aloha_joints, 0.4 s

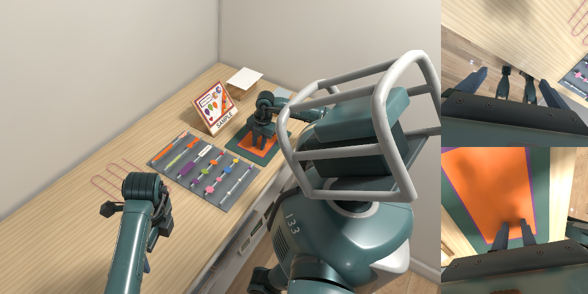R joints -39 59 38 112 -111 95 -70, 266 -498 11, -1 6 -100, -95 30 2, 25. L joints 101 35 -83 109 -77 100 -104, 403 111 229, 0 0 -100, 0 -100 0, 110. Torso joints 421. Base. Camera 173 420 920, 18 -68 -71, -96 -29 2
[1.759, 0.613, -1.444, 1.903, -1.347, 1.740, -1.823, 1.00, -0.686, 1.026, 0.672, 1.962, -1.929, 1.650, -1.228, 0.23, 0.421, 0.000, 0.000, 0.000]

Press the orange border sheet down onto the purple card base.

[1.758, 0.610, -1.444, 1.900, -1.347, 1.740, -1.823, 1.00, -0.711, 1.016, 0.656, 2.023, -2.023, 1.623, -1.175, 0.23, 0.421, 0.000, 0.000, 0.000]
